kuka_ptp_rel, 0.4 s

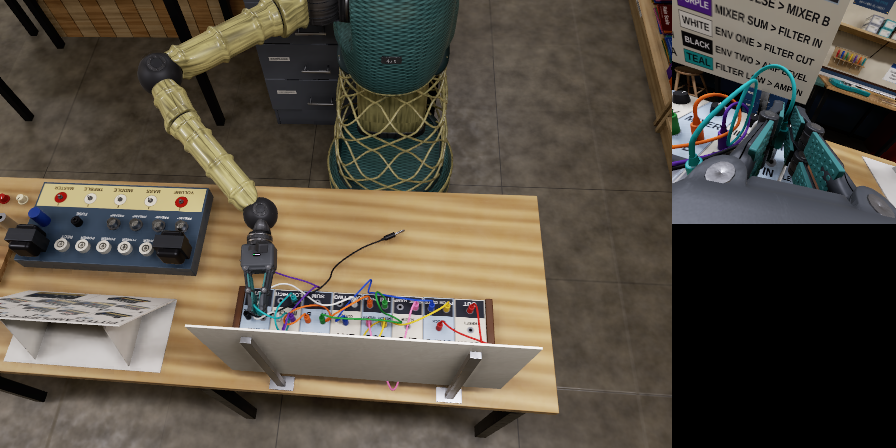R joints 98 53 71 99 0 40 101, 990 -287 962, 98 9 -15, 9 -100 0, 12. Torso joints 528. Base. Camera 1381 20 2160, -46 -10 -88, -9 99 -7

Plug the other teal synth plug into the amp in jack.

PTP_REL {A1 -0.24, A2 1.04, A3 -0.03, A4 1.81, A5 -0.70, A6 0.89, A7 0.22}
GRIP(0.3)
